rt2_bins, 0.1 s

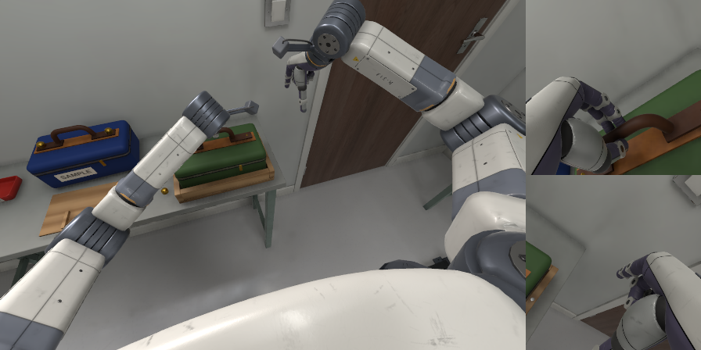R 598 -266 284, 0 0 -100, 100 0 0, 72, tips 15 -12 123, 16 105 124, 6 44 74, -10 40 66, -22 39 60. L 630 -29 188, 21 2 -98, -98 -3 -22, 11, tips 15 -34 124, 24 -59 125, 6 -60 125, -10 -43 56, -22 -42 51. Base. Camera 120 -22 632, 56 -18 -81, -30 -95 0

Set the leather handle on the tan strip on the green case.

0 128 128 128 128 128 128 64 128 128 128 128 128 128 128 128 128 128 128 128 128 128 128 128 128 128 128 128 128 255 128 130 129 128 127 129 128 128 128 128 128 128 128 128 128 128 128 128
